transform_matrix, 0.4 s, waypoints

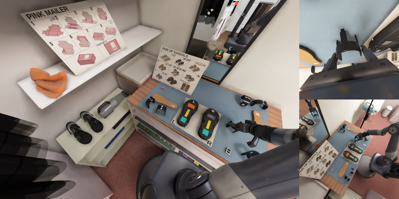R 557 -132 66, 52 30 -80, -50 87 0, 76. Base. Camera 1 195 707, 48 34 -81, 58 -82 0
matrix: -0.695 -0.495 0.521 0.557 -0.396 0.869 0.297 -0.132 -0.600 0.000 -0.800 0.066; gripper: 0.076
base: 0.000 0.000 0.000

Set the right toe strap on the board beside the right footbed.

matrix: -0.694 -0.496 0.522 0.556 -0.396 0.868 0.299 -0.132 -0.602 0.001 -0.799 0.086
